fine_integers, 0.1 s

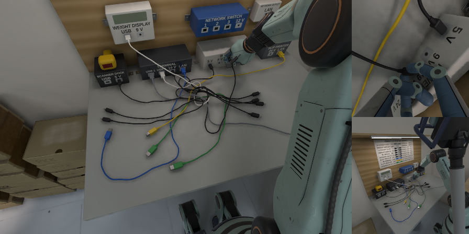R 598 -202 884, 53 2 -85, 85 1 53, 20, tips 0 28 102, 11 -6 141, -12 -7 142. Base. Head -15 56. Camera 54 192 1371, 54 -14 -83, -26 -97 0
59780,-20247,88428,18972,19250,5613,2019,0,2812,10160,1133,-585,14118,-1166,-665,14188,0,0,0,-2594,9762

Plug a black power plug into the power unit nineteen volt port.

59478,-20220,88331,18920,19239,5606,409,0,2812,10255,-664,-112,13475,558,-257,13506,26,2,-1,-2593,9762
